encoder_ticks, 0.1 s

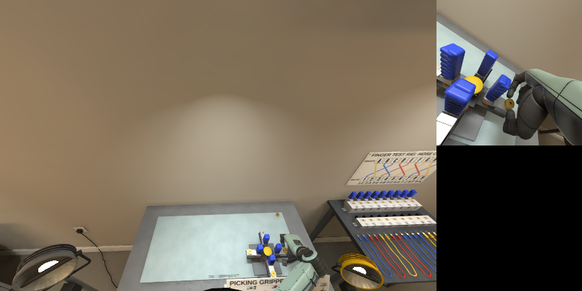R joints 52 10 77 31 -65 -58, 482 -335 111, 0 0 -100, 100 -2 0, 14, tips 15 33 129, 31 78 131, 8 54 89, -13 48 80. Torso joints 835. Base. Camera 117 6 1071, 80 5 -60, 7 -100 0
2635,2165,2919,2399,1314,1386,14,15,33,129,31,78,131,8,54,89,-13,48,80,835,0,0,2048

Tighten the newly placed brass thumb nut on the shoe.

2635,2165,2919,2399,1314,1386,7,6,38,129,38,73,131,8,54,89,-13,48,80,835,0,0,2048
